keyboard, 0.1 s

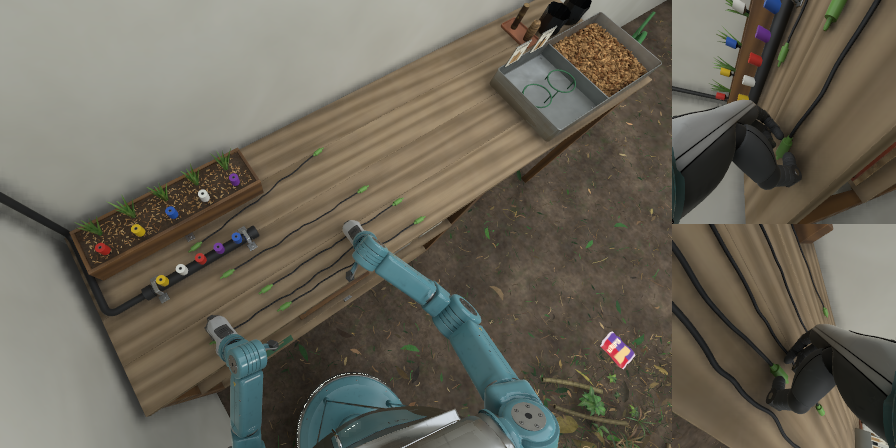R 145 1044 363, 38 91 14, -56 10 82, 14, tips 17 27 107, 17 67 108, 6 43 75. L -251 1048 67, -34 92 -22, 56 1 -83, 14, tips 17 -26 107, 17 -68 108, 6 -43 74. Base. Camera 1047, 6 93 36, 100 -7 0

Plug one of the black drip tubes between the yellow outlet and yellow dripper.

R> a1 f1 i1 x1 L> r1
